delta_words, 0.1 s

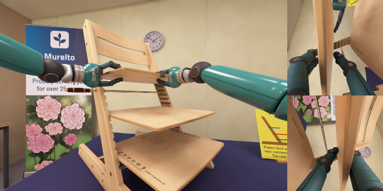R 81 -78 599, -47 -1 88, 1 -100 0, 14, tips 0 2 151, 12 34 158, -12 33 158. L -110 -75 517, 73 0 68, -1 100 1, 25, tips 0 4 152, 12 -38 147, -12 -38 147. Base. Head -3 0. Camera 374, 0 0 100, 100 0 0

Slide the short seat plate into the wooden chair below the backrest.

R down 1 near 1 tipaway 0 open 12t500493501i500511499m500511499 L near 1 close 1i500501500m500501500 B500500500
